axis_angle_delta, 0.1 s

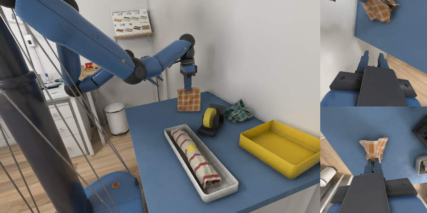R 584 62 114, 0 0 -100, -9 -100 0, 8. L 466 209 129, 69 -7 -72, -72 -9 -69, 30. Base. Camera 275 -688 397, 18 89 -42, 97 -24 -10

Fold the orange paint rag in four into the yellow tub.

right position: 0.1 -0.1 2.1; rotation: -0.46 0.88 0.09 0.3; gripper: 0.5
left position: 0.0 0.0 0.0
base: 0.0 0.0 0.0
